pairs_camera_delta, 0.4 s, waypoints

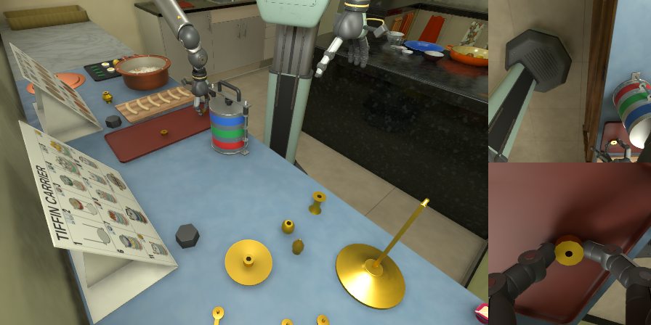R -185 -235 1121, -3 75 66, 37 -61 70, 21, tips 0 -21 144, 23 97 134, 0 18 146, -23 97 134. L 280 -280 735, -2 74 67, -82 37 -43, 126, tips 0 85 139, 23 -84 140, 0 -84 140, -23 -84 140. Base. Camera 1456, 2 -75 -67

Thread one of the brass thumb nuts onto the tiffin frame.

R: position x=+2 y=-25 z=-24 rotation rx=+0.1 ry=-0.4 rz=-0.4 grip=-15 thumb thumb_x=+0 thumb_y=+15 thumb_z=-5 index index_x=+0 index_y=-8 index_z=+6 middle middle_x=+0 middle_y=-22 middle_z=-9 ring ring_x=+0 ring_y=-8 ring_z=+6 | L: position x=+0 y=+0 z=+0 rotation rx=+0.0 ry=+0.0 rz=+0.1 thumb thumb_x=+0 thumb_y=+0 thumb_z=-1 index index_x=+0 index_y=-1 index_z=+0 middle middle_x=+0 middle_y=+0 middle_z=+0 ring ring_x=+0 ring_y=+0 ring_z=+0 | base forward=+0 left=+0 turn_left=+0.0
